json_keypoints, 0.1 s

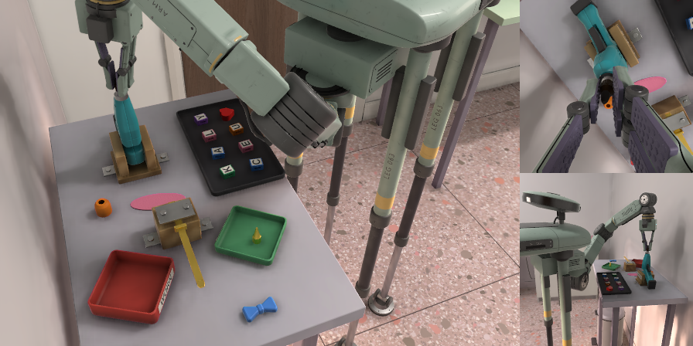R 562 -190 1215, 3 -10 -99, -48 87 -10, 12. Base. Camera 955 467 1696, -55 -47 -69, -66 75 1
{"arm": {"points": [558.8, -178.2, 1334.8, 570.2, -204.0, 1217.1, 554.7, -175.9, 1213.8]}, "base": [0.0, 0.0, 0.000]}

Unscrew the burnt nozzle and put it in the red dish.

{"arm": {"points": [559.8, -176.4, 1334.7, 571.8, -194.7, 1216.3, 554.6, -184.0, 1214.6]}, "base": [0.0, 0.1, 0.000]}
